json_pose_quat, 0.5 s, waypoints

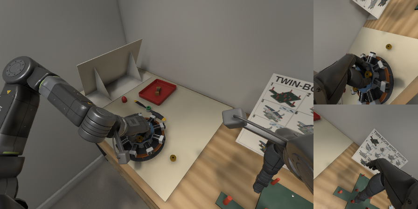R 528 -232 1073, 0 0 -100, 100 0 0, 96, tips 15 -12 123, 21 106 124, 4 106 125, -13 107 122, -28 104 102. L 444 121 941, 6 24 -97, -97 24 0, 19, tips 13 -28 125, 24 -62 126, 7 -62 126, -10 -40 66, -21 -39 60. Base. Camera 282 -162 1398, 51 53 -68, 67 -74 -8
{"right": {"position": [0.528, -0.232, 1.073], "rotation": [0.001, -0.707, -0.707, 0.001], "gripper": 0.096, "thumb": [0.015, -0.012, 0.123], "index": [0.021, 0.106, 0.124], "middle": [0.004, 0.106, 0.125], "ring": [-0.013, 0.107, 0.122], "little": [-0.028, 0.104, 0.102]}, "left": {"position": [0.444, 0.121, 0.941], "rotation": [0.096, -0.611, 0.782, 0.075], "gripper": 0.019, "thumb": [0.013, -0.028, 0.125], "index": [0.024, -0.062, 0.126], "middle": [0.007, -0.062, 0.126], "ring": [-0.010, -0.040, 0.066], "little": [-0.021, -0.039, 0.060]}, "base": [0.000, 0.000, 0.000]}

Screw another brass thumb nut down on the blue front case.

{"right": {"position": [0.527, -0.231, 1.074]}, "left": {"position": [0.443, 0.121, 0.940], "rotation": [0.107, -0.341, 0.932, 0.052], "gripper": 0.002, "thumb": [0.016, -0.047, 0.120], "index": [0.023, -0.055, 0.123], "middle": [0.006, -0.054, 0.123], "ring": [-0.010, -0.040, 0.063], "little": [-0.021, -0.039, 0.057]}}
